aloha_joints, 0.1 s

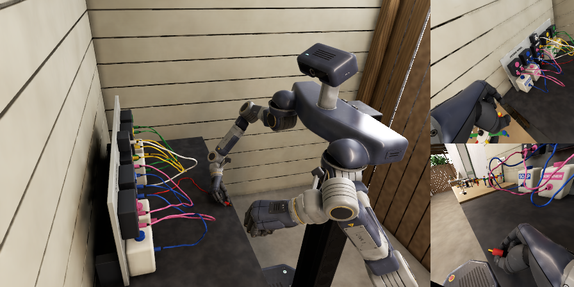R joints 81 68 -136 77 -29 51 113, 305 -233 14, -43 56 -71, 79 61 0, 4, tips 16 33 125, 15 61 126, 7 43 74, -9 41 66, -21 39 60. L joints 82 76 -38 100 103 -95 -5, 406 343 441, 12 -25 -96, -88 43 -22, 12, tips 15 -28 124, 16 -66 125, 6 -44 75, -10 -40 66, -21 -39 59. Torso joints 661. Base. Camera 659 848 1014, -23 -83 -51, -97 25 2
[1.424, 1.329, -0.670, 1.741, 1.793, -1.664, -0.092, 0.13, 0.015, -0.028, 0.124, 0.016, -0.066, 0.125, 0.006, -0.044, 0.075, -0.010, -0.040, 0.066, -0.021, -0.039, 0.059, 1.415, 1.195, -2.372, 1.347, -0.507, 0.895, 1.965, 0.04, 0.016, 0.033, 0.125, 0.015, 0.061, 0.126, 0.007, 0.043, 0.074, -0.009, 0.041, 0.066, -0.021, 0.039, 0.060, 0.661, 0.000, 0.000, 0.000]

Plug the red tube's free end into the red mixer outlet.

[1.423, 1.329, -0.670, 1.740, 1.793, -1.664, -0.092, 0.13, 0.015, -0.028, 0.124, 0.015, -0.066, 0.125, 0.006, -0.044, 0.075, -0.010, -0.040, 0.066, -0.021, -0.039, 0.059, 1.415, 1.193, -2.374, 1.346, -0.509, 0.892, 1.965, 0.00, 0.017, 0.053, 0.118, 0.018, 0.040, 0.118, 0.007, 0.043, 0.071, -0.010, 0.041, 0.063, -0.020, 0.039, 0.057, 0.661, 0.000, 0.000, 0.000]
